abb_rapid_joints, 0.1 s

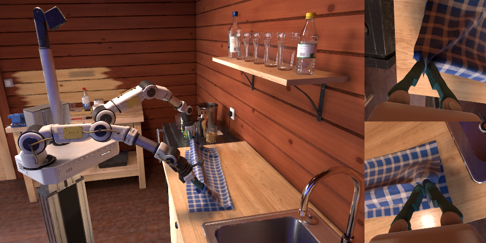R joints -47 81 -25 40 41 25 -19, 602 240 1015, 49 38 -78, 61 -79 0, 2. L joints 61 59 -12 71 15 43 -39, 263 687 1024, 6 15 -99, 61 -79 -8, 2. Torso joints 822. Camera 1156 -663 1678, -55 77 -32, 82 57 -3
T_ROB_R: MoveAbsJ [-46.7,80.8,-25.0,40.4,41.0,25.1,-18.6], vmax, fine, tool0;
T_ROB_R: g_MoveTo 1.9;
T_ROB_L: MoveAbsJ [61.1,58.7,-11.9,70.6,14.8,42.9,-39.4], vmax, fine, tool0;
T_ROB_L: g_MoveTo 1.9;
Set_torso [822.1];

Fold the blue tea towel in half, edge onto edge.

T_ROB_R: MoveAbsJ [-47.7,80.6,-25.6,43.8,39.4,31.1,-17.0], vmax, fine, tool0;
T_ROB_R: g_MoveTo 0.0;
T_ROB_L: MoveAbsJ [63.1,60.8,-11.5,73.1,14.5,43.5,-41.5], vmax, fine, tool0;
T_ROB_L: g_MoveTo 0.0;
